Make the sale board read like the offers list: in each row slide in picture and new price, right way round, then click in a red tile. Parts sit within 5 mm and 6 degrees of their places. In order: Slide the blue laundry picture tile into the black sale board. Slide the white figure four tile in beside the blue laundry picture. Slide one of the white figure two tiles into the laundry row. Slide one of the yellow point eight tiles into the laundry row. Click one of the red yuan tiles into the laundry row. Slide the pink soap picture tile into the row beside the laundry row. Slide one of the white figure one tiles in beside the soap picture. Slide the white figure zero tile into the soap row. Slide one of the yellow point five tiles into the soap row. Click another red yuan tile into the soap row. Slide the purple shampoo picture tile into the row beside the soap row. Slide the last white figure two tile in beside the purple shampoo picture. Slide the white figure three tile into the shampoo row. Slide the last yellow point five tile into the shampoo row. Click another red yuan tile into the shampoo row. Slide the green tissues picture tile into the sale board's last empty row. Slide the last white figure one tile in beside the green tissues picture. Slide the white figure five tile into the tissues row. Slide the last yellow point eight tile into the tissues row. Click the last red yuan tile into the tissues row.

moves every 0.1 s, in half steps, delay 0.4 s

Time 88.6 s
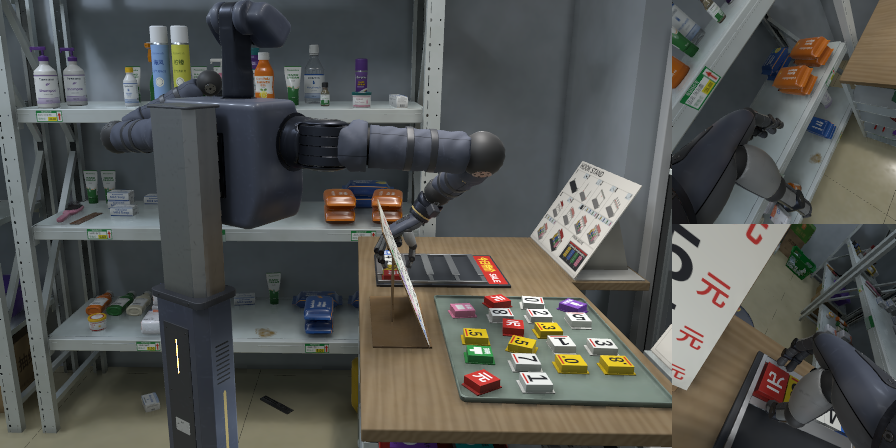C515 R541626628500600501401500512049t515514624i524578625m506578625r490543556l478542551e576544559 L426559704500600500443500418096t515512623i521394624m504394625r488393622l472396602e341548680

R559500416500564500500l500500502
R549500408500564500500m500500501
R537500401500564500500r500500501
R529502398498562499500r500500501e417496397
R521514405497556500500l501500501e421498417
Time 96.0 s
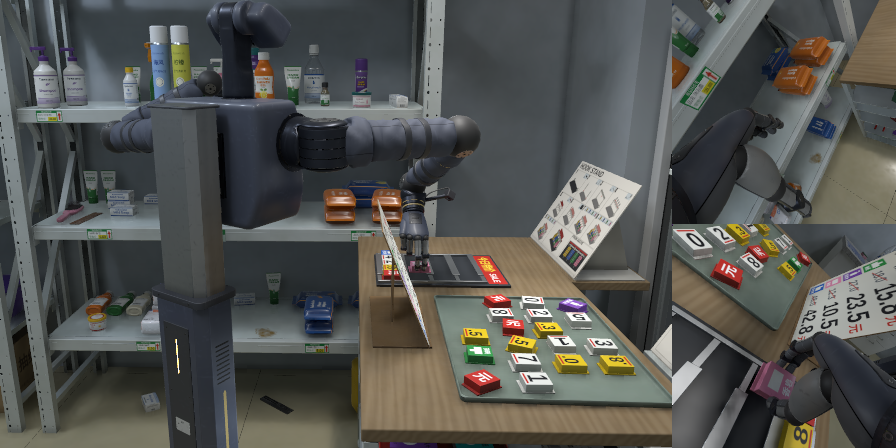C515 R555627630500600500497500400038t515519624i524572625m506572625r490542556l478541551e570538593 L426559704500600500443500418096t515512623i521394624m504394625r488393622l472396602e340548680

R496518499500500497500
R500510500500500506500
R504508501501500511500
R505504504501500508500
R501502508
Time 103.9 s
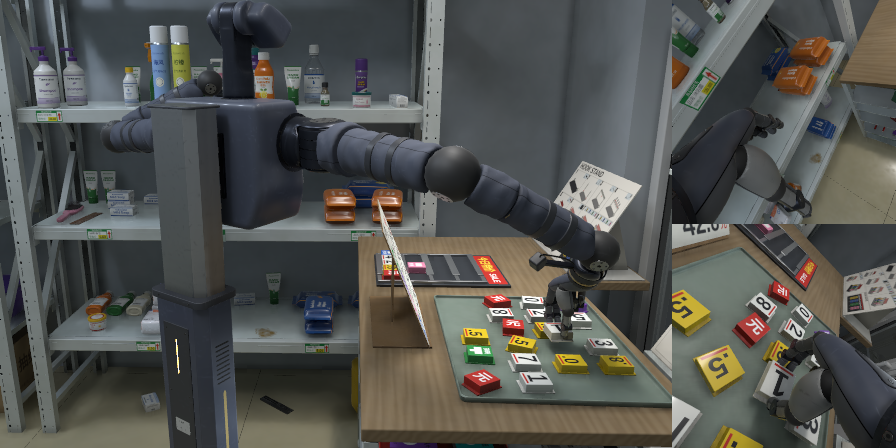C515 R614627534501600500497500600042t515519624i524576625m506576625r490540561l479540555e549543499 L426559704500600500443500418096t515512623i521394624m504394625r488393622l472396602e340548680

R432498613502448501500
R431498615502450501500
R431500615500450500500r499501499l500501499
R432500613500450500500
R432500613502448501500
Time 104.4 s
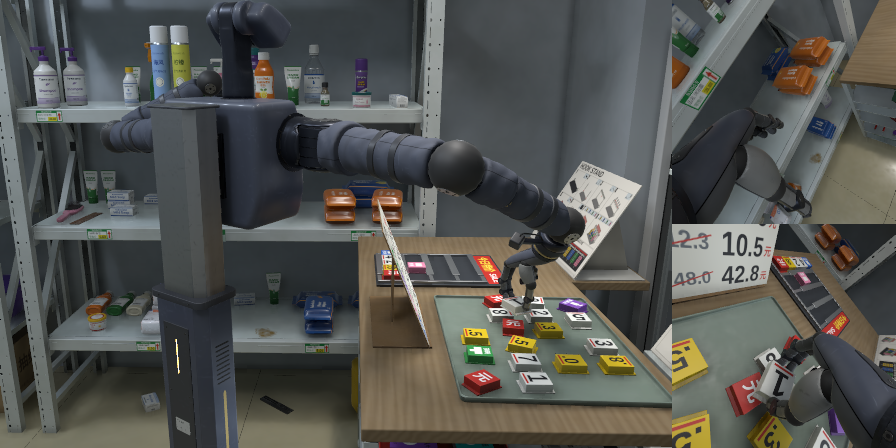C515 R598624560500600500457500590042t515519624i524576625m506576625r490541557l479541552e553541502 L426559704500600500443500418096t515512623i521394624m504394625r488393622l472396602e340548680

R432500613502448501500
R432500613500450500500e554498606
R432498613500450500500e549494621
R435498613500450500500
R439506603502454501500
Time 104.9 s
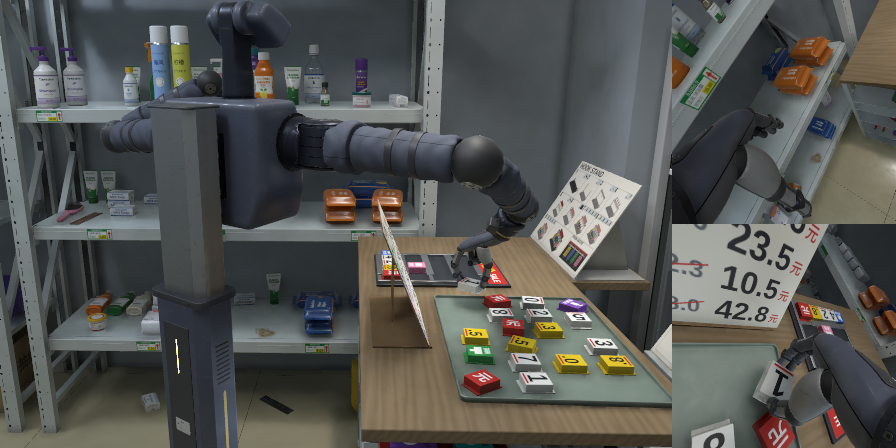C515 R579624591500600500420500560042t515519624i524576625m506576625r490542556l478542551e565541519 L426559704500600500443500418096t515512623i521394624m504394625r488393622l472396602e340548680

R446512588502462501500
R462514563502472501500
R476514540500482500500e500506558
R487508518501490498500e500500531
Re501494508
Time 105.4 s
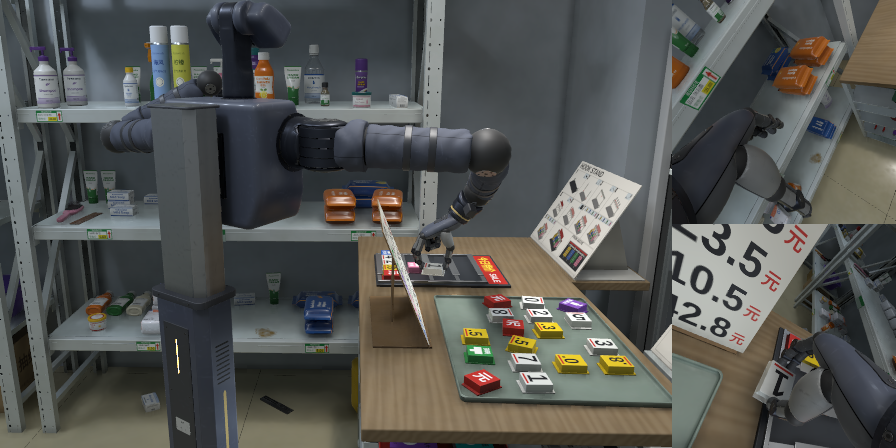C515 R561624620500600499402500518042t515519624i524576625m506576625r490542556l478542551e576541551 L426559704500600500443500418096t515512623i521394624m504394625r488393622l472396602e340548680

hold
hold
R500514500498500493500
R499530502498500487500
R496528502498500490500
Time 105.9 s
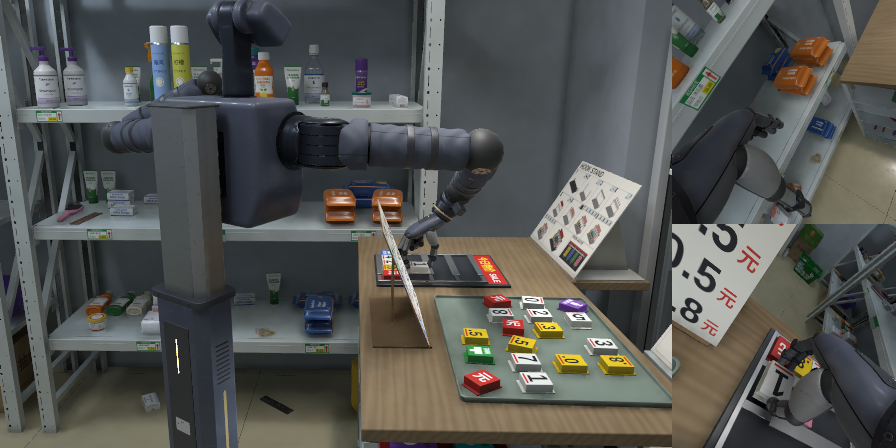C515 R555627630500600500400500502042t515519624i524576625m506576625r490542556l478542551e576543565 L426559704500600500443500418096t515512623i521394624m504394625r488393622l472396602e341548680

R497518500
R500512500498500506500
R504508501500500513500
R503504505
R502502510
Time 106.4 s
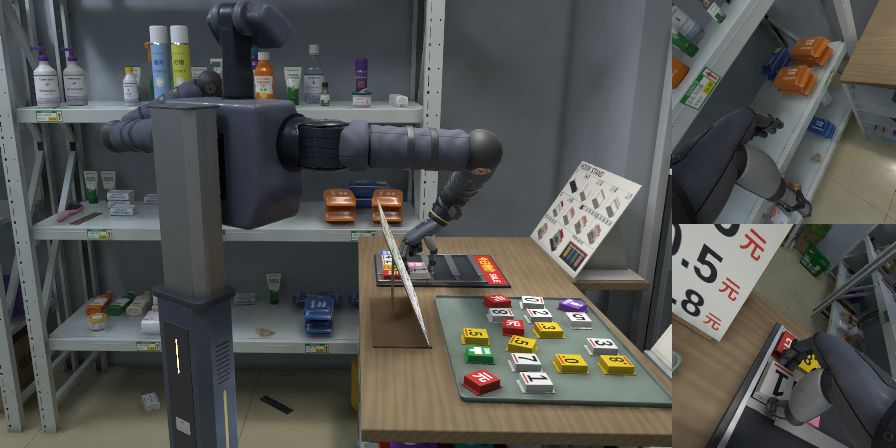C515 R554631630506600499400506502042t515519624i524576625m506576625r490542556l478542551e576543566 L426559704500600500443500418096t515512623i521394624m504394625r488393622l472396602e340548680

hold
hold
hold
Rt504529492i498485497r500501500
R500500503
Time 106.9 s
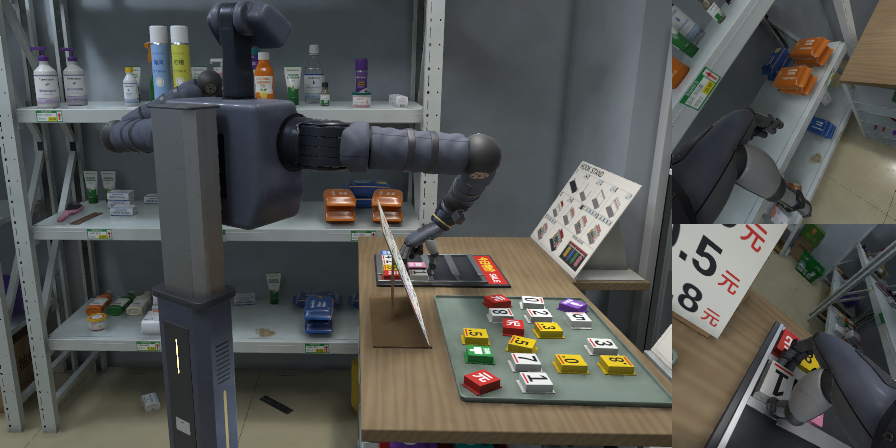C515 R555633631501600498400501502042t515519624i524576625m506576625r490542556l478542551e576546568 L426559704500600500443500418096t515512623i521394624m504394625r488393622l472396602e340548680

R501500517
R503498537
R503498555
R502498565e489506559
R501500554e489504556
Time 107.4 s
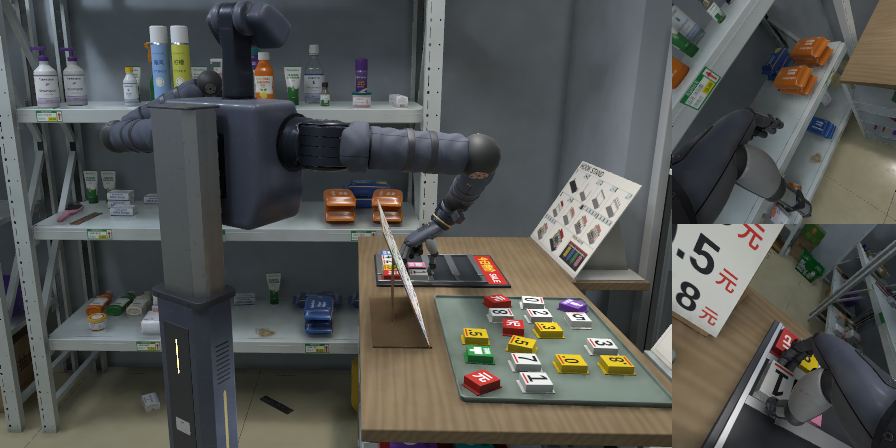C515 R555633632501600498400501502042t516519624i523576625m506576625r490543556l478542551e576546569 L426559704500600500443500418096t515512623i521394624m504394625r488393622l472396602e340548680

R500500537
R501500517
hold
hold
hold
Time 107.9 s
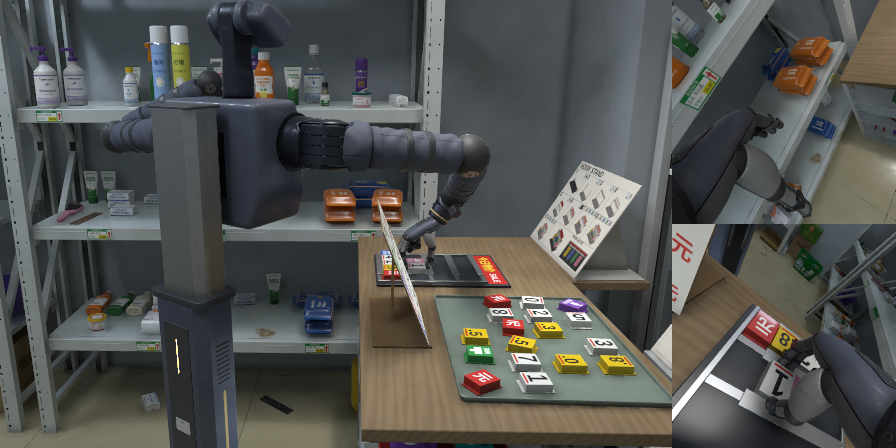C515 R555633646501600498400501502042t516519624i523576625m506576625r490543556l478542551e574548581 L426559704500600500443500418096t515512623i521394624m504394625r488393622l472396602e340548680

R500496500t501522495i499488498m500490498
R501490498t500508499i500496500m500496500
R505474494500504500500t500499500i500501500m500501500
R513456488500510500500t500498500i500502500m500502500
R533458468501526498500t500494500i500504500m500503499
R551474446500542500500t500491500i500506500m500506500r500499504l500500503e514476412
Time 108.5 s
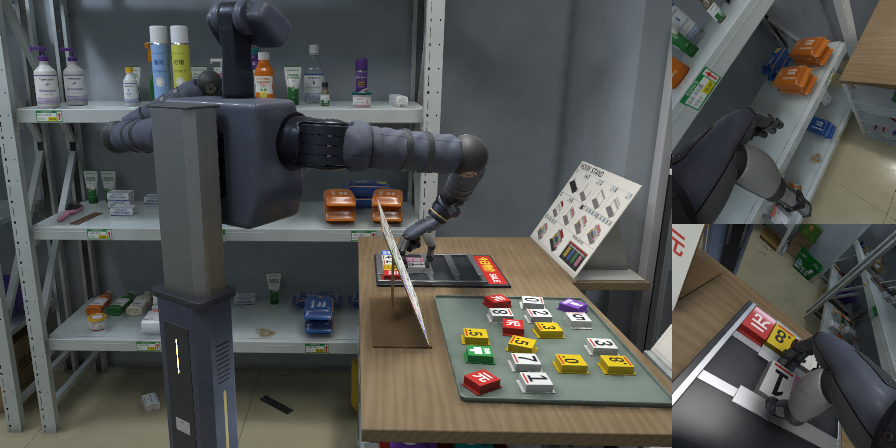C515 R555633647501600498400501502042t516518624i523576625m506576625r490543556l478542551e573548583 L426559704500600500443500418096t515512623i521394624m504394625r488393622l472396602e341548680

R570486431502554501500t499494500l501498505e512482397
R580494421502562501500r500498507l501497506e502490384 Le502500501
R583498415500568500500l500499503e493494379
R583498415501568498500r500501503l500500502e485494388
R581500417501568498500r500500502l500500502e479494395
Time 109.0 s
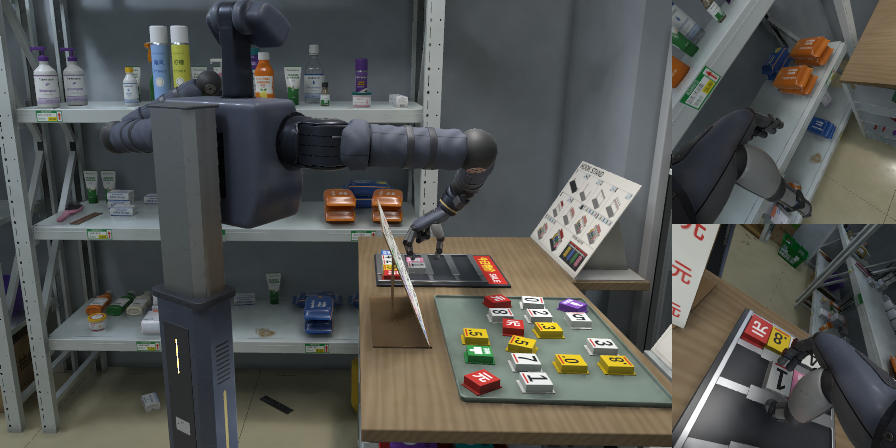C515 R562625641501600498402501520050t516514624i524580626m507579625r490542557l478542551e576543570 L426559704500600500443500418096t515512623i521394624m504394625r488393622l472396602e341549680

R583500418500568500500r500500502
R583500418500568500500
R584500417501568498500
R584500417501568498500l501499501
R583502418500566500500
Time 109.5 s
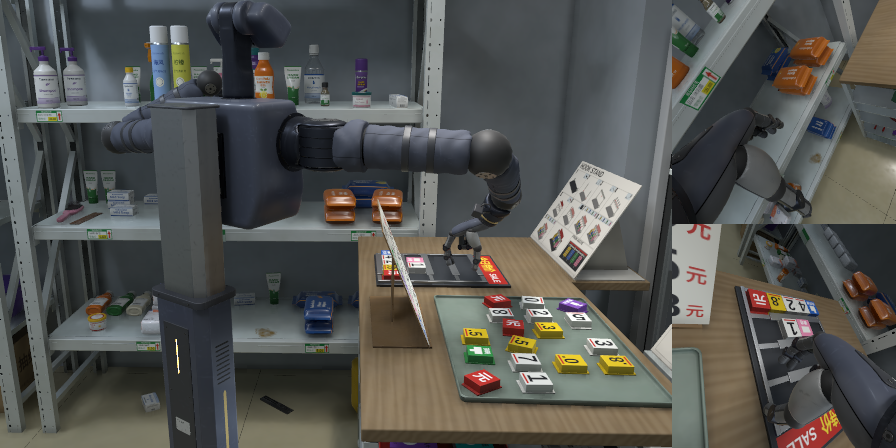C515 R584624619500600499432501573056t515511624i523582626m506582625r490541564l478540558e574541540 L426559704500600500443500418096t515512623i521394624m504394625r488393622l472396602e341549680

R574514426500560500500
R562526437500552500500r500500501
R547532454498538499500
R532528469498524499500
R514516486498512499500
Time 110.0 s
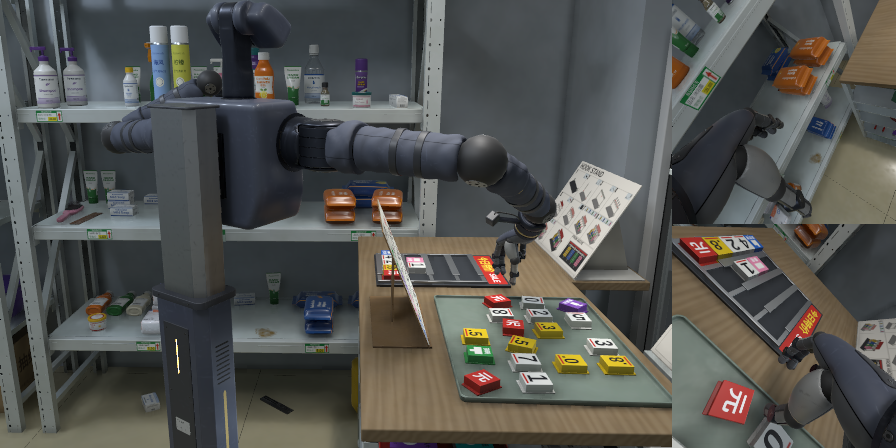C515 R607624597500600500489500599056t515511624i523582626m506582625r490541565l479539559e566541521 L426559704500600500443500418096t515512623i521394624m504394625r488393622l472396602e341549680

hold
R500500500501500498500
hold
R500500500
hold
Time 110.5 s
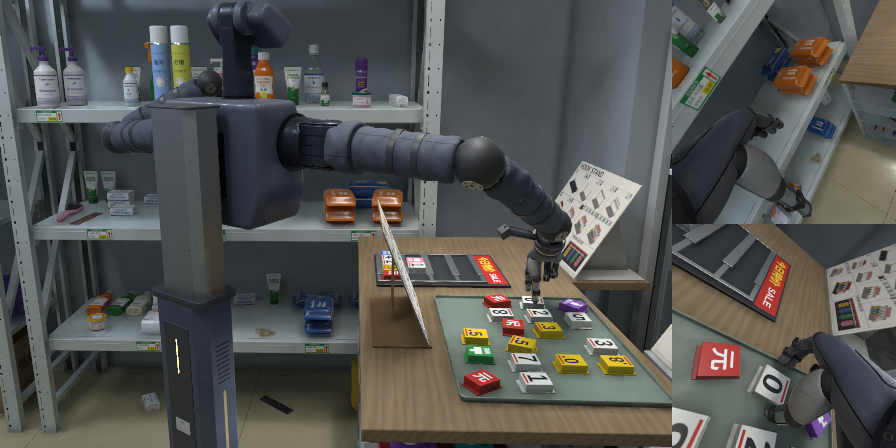C515 R618631586500600500521500598056t515511624i523582626m506582625r490541566l479539560e565542518 L426559704500600500443500418096t515512623i521394624m504394625r488393622l472396602e341549680

hold
hold
R499498502
hold
R499500502
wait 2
R502516501
